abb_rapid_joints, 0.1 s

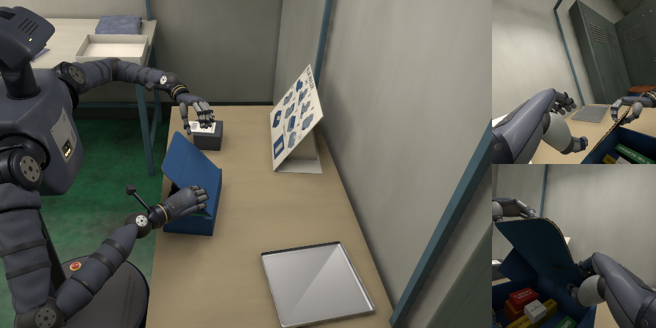R joints 20 50 -50 126 -11 -22 89, 479 -52 917, 37 70 -61, 78 12 61, 3, tips 17 42 121, 20 60 124, 4 59 122, -12 67 120, -28 61 109. L joints 32 69 -34 122 113 -24 -17, 484 144 1039, 19 -70 -69, -63 45 -63, 60, tips 15 -9 124, 21 -84 126, 4 -84 126, -13 -85 122, -27 -87 109. Torso joints 658. Base. Camera 532 -962 1780, 9 77 -63, 100 -8 4
T_ROB_R: MoveAbsJ [19.8,50.1,-49.9,125.9,-11.3,-21.6,88.8], vmax, fine, tool0;
T_ROB_R: g_MoveTo 2.8;
T_ROB_R: Set_thumb [17.1,42.1,120.7];
T_ROB_R: Set_index [20.1,60.3,124.3];
T_ROB_R: Set_middle [4.0,59.4,122.4];
T_ROB_R: Set_ring [-12.1,66.6,120.3];
T_ROB_R: Set_little [-27.6,61.5,109.4];
T_ROB_L: MoveAbsJ [31.8,69.0,-34.0,122.5,112.5,-23.6,-16.6], vmax, fine, tool0;
T_ROB_L: g_MoveTo 60.5;
T_ROB_L: Set_thumb [15.3,-8.8,124.2];
T_ROB_L: Set_index [20.7,-84.2,125.6];
T_ROB_L: Set_middle [4.2,-84.4,125.5];
T_ROB_L: Set_ring [-12.7,-84.8,121.8];
T_ROB_L: Set_little [-27.4,-86.7,108.9];
Set_torso [658.2];
Set_base [0.0,0.0,0.0];

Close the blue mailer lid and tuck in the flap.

T_ROB_R: MoveAbsJ [19.0,49.9,-49.2,126.0,-12.3,-21.2,88.7], vmax, fine, tool0;
T_ROB_R: g_MoveTo 0.0;
T_ROB_R: Set_thumb [16.2,59.1,113.6];
T_ROB_R: Set_index [19.8,39.3,115.8];
T_ROB_R: Set_middle [4.5,53.9,121.0];
T_ROB_R: Set_ring [-12.1,65.5,120.3];
T_ROB_R: Set_little [-27.6,59.9,109.4];
T_ROB_L: MoveAbsJ [41.5,65.7,-44.9,126.0,90.9,-20.1,4.9], vmax, fine, tool0;
T_ROB_L: g_MoveTo 60.1;
T_ROB_L: Set_thumb [15.5,-8.8,124.2];
T_ROB_L: Set_middle [4.5,-83.5,124.9];
T_ROB_L: Set_ring [-12.7,-84.9,121.8];
T_ROB_L: Set_little [-27.3,-86.7,108.9];
Set_base [-0.1,0.0,0.0];
